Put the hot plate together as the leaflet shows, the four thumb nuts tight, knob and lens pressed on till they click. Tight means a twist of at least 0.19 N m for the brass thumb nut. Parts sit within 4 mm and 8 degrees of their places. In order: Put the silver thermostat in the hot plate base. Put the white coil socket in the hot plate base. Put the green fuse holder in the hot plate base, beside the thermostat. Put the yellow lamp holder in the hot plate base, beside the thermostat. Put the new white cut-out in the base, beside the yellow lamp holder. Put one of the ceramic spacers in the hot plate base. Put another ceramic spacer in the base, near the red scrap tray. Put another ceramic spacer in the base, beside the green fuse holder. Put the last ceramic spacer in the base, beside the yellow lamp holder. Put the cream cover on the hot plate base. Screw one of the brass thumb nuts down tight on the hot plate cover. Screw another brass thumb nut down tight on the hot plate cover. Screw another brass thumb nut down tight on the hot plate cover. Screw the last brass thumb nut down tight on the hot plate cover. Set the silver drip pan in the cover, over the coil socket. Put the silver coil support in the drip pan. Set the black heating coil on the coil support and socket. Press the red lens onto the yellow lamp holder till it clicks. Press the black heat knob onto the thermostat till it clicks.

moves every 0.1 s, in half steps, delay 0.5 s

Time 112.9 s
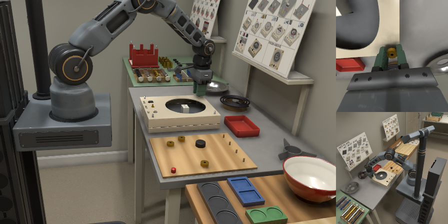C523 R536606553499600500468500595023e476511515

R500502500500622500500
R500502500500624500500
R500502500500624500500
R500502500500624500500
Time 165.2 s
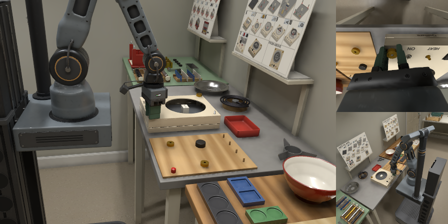C523 R489609495500600500459500591023e448486487

hold
R500486500
R502472499500494500507
R506466488500470500500
R511470478500440500500
R515482470500414500500
R518494466500398500500
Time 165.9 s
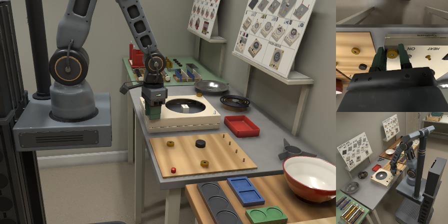C523 R489609495500600500459500591031e448486487

R518500463500392500500
R518500463500390500500
R516500464498390501500
R518500466497390500500
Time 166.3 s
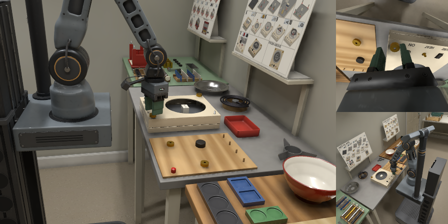C523 R491602493500600500440500580038e442484485

R519500465499390498500
R518500463500390500500
R518502463498390501500
R518506466498392501500
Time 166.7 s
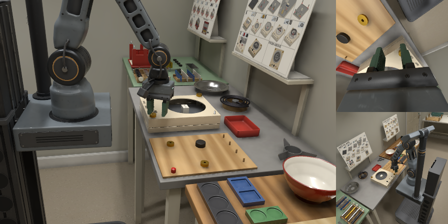C523 R494602485500600501401500516038e444485483

R518514463500398500500
R518524463499410498500
R514536471499444498500
R507544485
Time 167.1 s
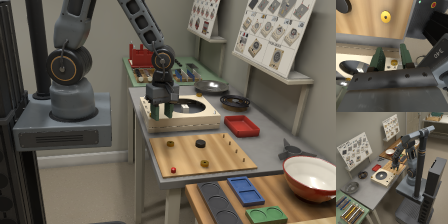C523 R498602478500600500420500441038e446485481

R503538493
R502524499
R500512500
hold
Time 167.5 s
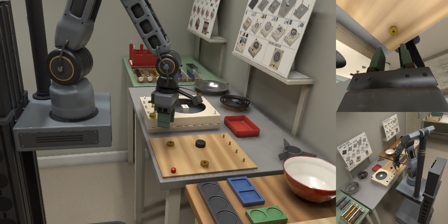C523 R502604470500600500480500402038e452487478

hold
hold
hold
R507518500
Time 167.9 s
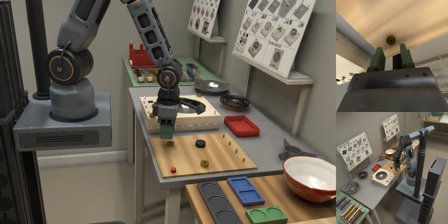C523 R503612468500600500489500401038e459491476

R516536499
R516542499
R510534498498500501500
R504520499
hold
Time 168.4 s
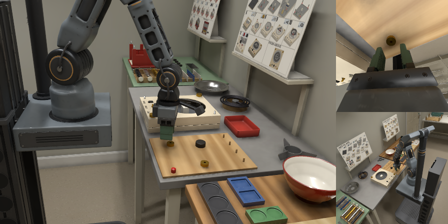C523 R503613468500600500489500401038e460491476

hold
R500498500500500500461
hold
R500500500
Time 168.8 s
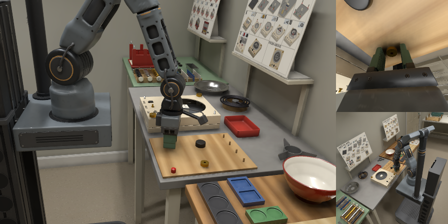C523 R506620467500600499489499401038e468495474

hold
hold
hold
hold
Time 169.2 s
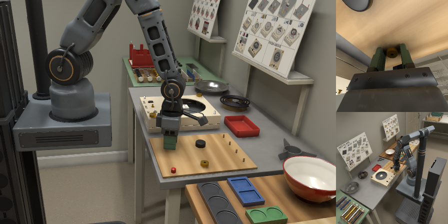C523 R506621468500600499489499401038e469496474

hold
R500494500
R500486500
R500468500
R501452502500496500500
R509434509500480500500
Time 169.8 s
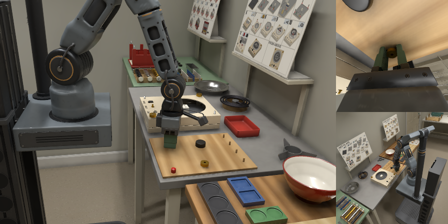C523 R506621468500600499489499401024e469496474

R520426518500458500500
R529438528501432502500
R534458535501410502500
R539474538500402500500
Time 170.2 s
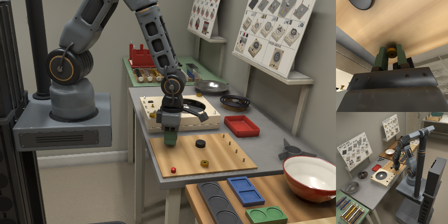C523 R506616468500600499489499401024e466494475

R540482540500400500500
R541488542500400500500
R543494543502400499500
R543496543502400499500
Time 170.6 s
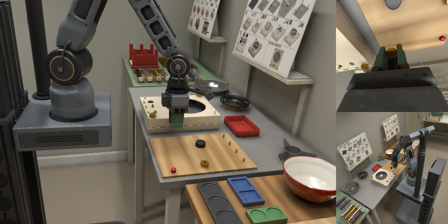C523 R510603472500600499526499403024e457489478

R541498542500400500500
R541500542500400500500
R543502543500398500500
R543502543502398499500
